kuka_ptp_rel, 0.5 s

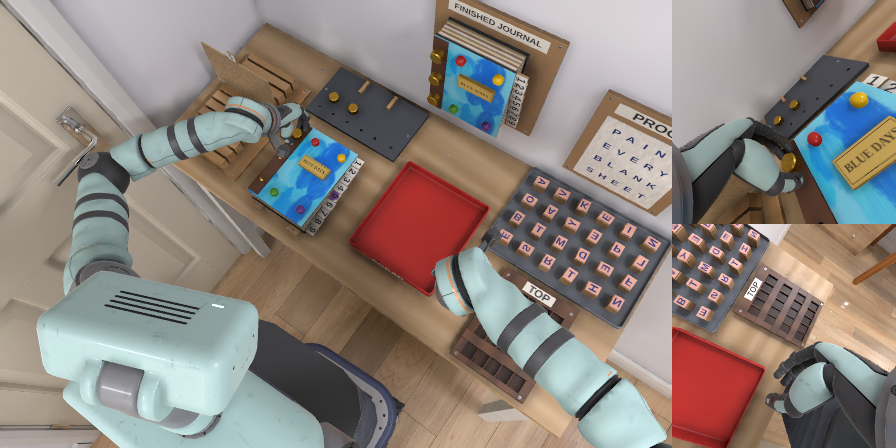R joints 104 79 -89 133 -102 82 -17, 391 -156 168, 28 65 -71, -28 -65 -71, 19, tips 12 24 104, 20 55 105, 5 56 105. L joints 46 62 -36 107 71 -86 74, 547 276 63, -1 0 -100, -100 -1 1, 27, tips 13 -20 104, 21 -59 105, 5 -59 105. Torso joints 242. Base. Camera 163 -223 1029, 24 29 -92, 54 -83 -12

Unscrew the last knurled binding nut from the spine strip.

R: PTP_REL {A1 -0.26, A2 -0.17, A3 -0.15, A4 -0.09, A5 -0.19, A6 -0.21, A7 0.10}
R: GRIP(19.8)
L: PTP_REL {A1 3.12, A2 -3.16, A3 4.32, A4 -22.20, A5 44.14, A6 1.12, A7 -85.43}
L: GRIP(26.9)
L: SET_index({index_x -1.0, index_y 0.1, index_z 0.0})
L: SET_middle({middle_x 0.1, middle_y -1.3, middle_z 0.0})
SET_torso({t1 1.5})
